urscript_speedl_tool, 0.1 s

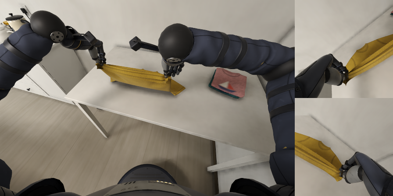R 81 295 363, 3 99 11, 29 -11 95, 0, tips 15 39 124, 22 52 126, 2 48 124, -12 47 122, -27 49 109. L -209 296 446, 4 99 11, -28 12 -95, 0, tips 15 -40 124, 22 -53 126, 2 -49 126, -12 -47 122, -27 -49 109. Base. Head 0 52. Camera 538, 0 78 62, 100 0 0

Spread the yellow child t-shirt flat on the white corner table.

speedl(in_tool([0.015, -0.017, -0.122, -0.15, -0.05, 0.09]), a=5) # right
rq_move(255) # right
set_thumb([0.000, 0.000, 0.000]) # right
set_index([0.000, 0.000, 0.000]) # right
set_middle([0.000, 0.000, 0.000]) # right
set_ring([0.000, 0.000, 0.000]) # right
set_little([0.000, 0.000, 0.000]) # right
speedl(in_tool([-0.019, -0.006, -0.118, 0.07, -0.05, 0.07]), a=5) # left
rq_move(255) # left
set_thumb([0.000, 0.000, 0.000]) # left
set_index([0.000, 0.000, 0.000]) # left
set_middle([0.000, 0.000, 0.000]) # left
set_ring([0.000, 0.000, 0.000]) # left
set_little([0.000, 0.000, 0.000]) # left
set_base([0.000, 0.000, 0.00])
set_head([0.00, 0.00])
